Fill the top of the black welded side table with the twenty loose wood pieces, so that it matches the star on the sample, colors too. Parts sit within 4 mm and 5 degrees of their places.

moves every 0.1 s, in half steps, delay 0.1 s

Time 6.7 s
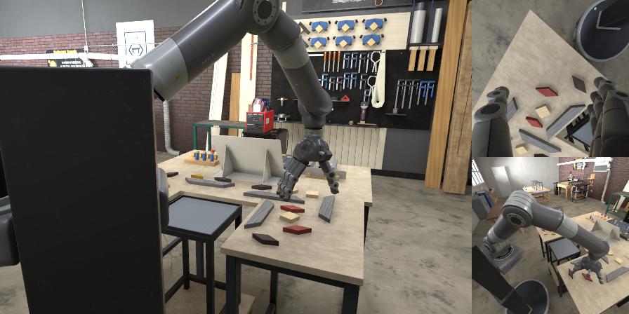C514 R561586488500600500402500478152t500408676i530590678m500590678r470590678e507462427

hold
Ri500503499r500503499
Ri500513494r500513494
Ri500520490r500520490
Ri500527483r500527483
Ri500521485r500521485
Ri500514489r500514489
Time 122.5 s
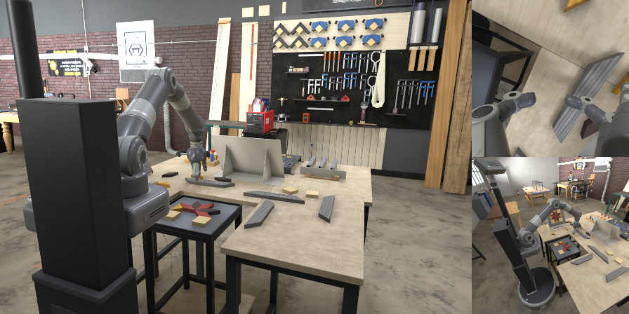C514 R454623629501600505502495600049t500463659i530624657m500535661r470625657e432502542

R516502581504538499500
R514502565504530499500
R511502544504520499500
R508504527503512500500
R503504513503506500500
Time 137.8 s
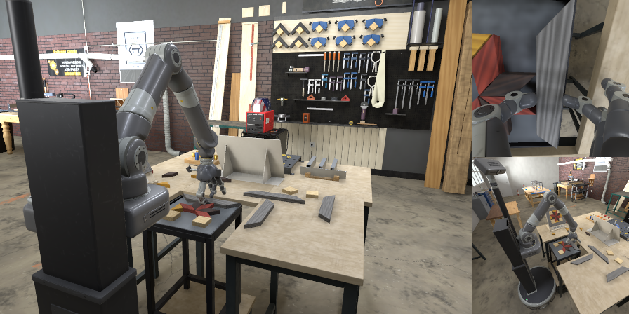C514 R471632579502600505538495592043t500465658i530601673m500531661r470606671e439483525

Ri500514491m500502499r500512491
Ri500514491r500513490
Rt500501499i500510493r500509492
Ri500508495r500509493
Ri500507495r500508493
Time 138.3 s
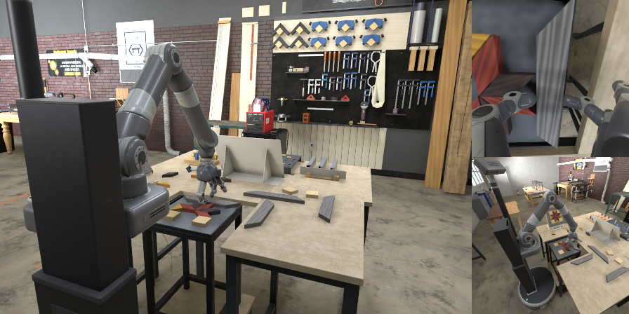C514 R471632579502600505538495592048t500463658i530617663m500534660r470617663e439483525

R500488500t500496506i500505496m500504506r500505496
R500470503500502500500r500504496
R505458524504512499500
R511456557509530498500
R516466583510544500500
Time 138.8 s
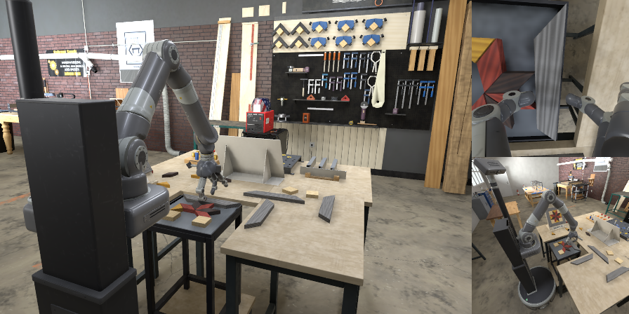C514 R471626582503600507542493591055t500460663i530624657m500538666r470624658e437481523

R517484598512550499500
R518496602514554499500
R519500604517554499500
R520502603518552501500
R520502603520552503500
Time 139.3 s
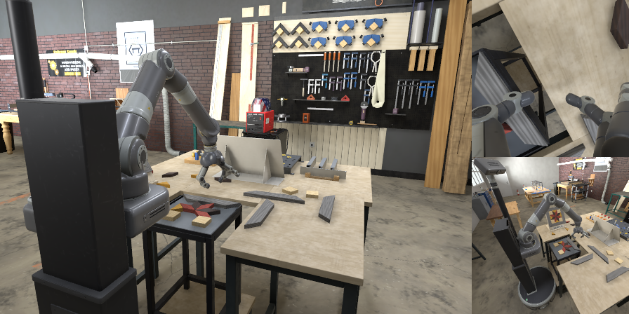C514 R476621608508598516579484559055t500460664i530625657m500538666r470625657e431490533

R519502604521552504500
R519502604521552504500
R519504604522552506500
R520504603523552507500
R521502600523550507500
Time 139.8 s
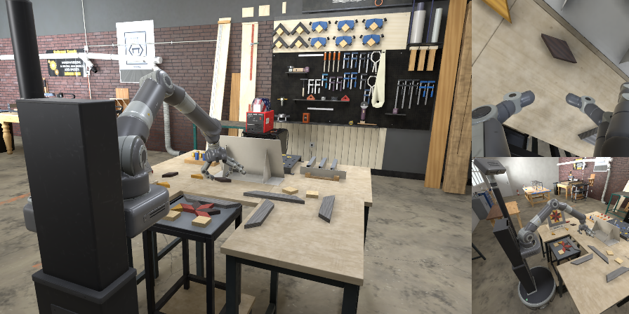C514 R481622638514595527598483509055t500460664i530625657m500538666r470625657e427508545

R520502598523548507500
R518504589522542509500
R516504573519534508500
R513506550515524506500
R508512527510514503500
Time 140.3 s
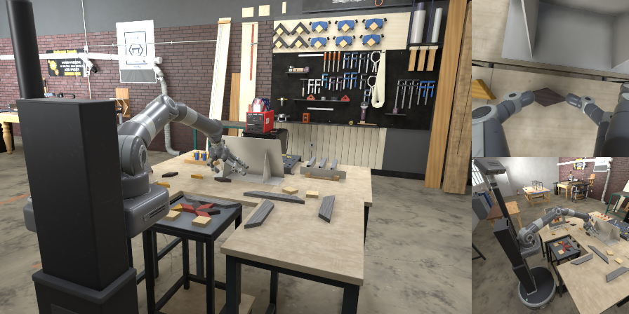C514 R486622663520591536593494465055t500460664i530625657m500538666r470625657e430531554

R505512514506506501500
hold
R503500500
hold
hold
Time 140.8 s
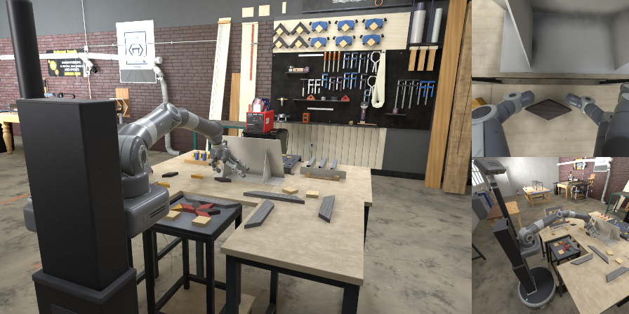C514 R487624667521590538591497458055t500460664i530625657m500538666r470625657e432536554

hold
R499512498
R499524498
R500530500502500499500
R502530499
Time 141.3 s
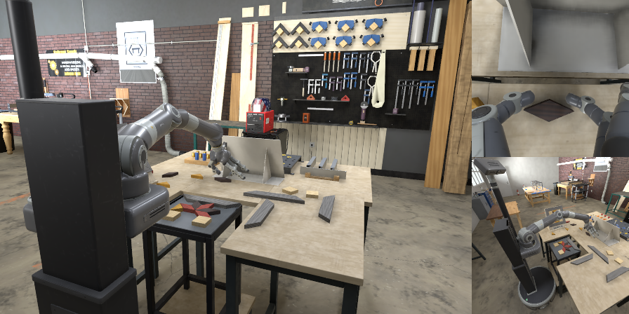C514 R487628667521590539591497458055t500460664i530625657m500538666r470625657e432537555

R499526498
R500518500
R500508500
hold
hold
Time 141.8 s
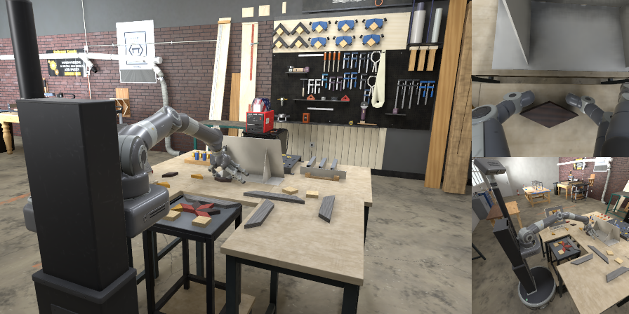C514 R487633667521590539591497458055t500460664i530625657m500538666r470625657e432540555

hold
R495498486
R488498471t500499500
R482498463
R481498459
R481500459e468456491
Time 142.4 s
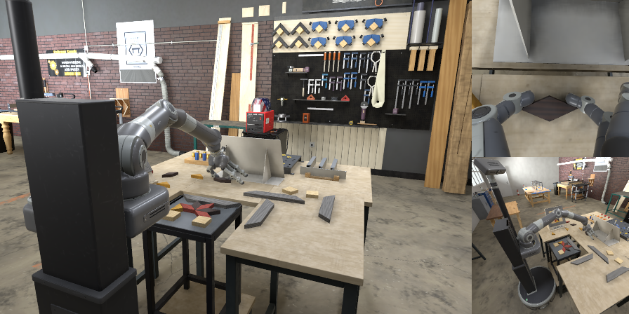C514 R485632662521589539591497458056t500459664i530625657m500538666r470625657e427532554

R484500459
R485500464
R487500470
R491500482
hold
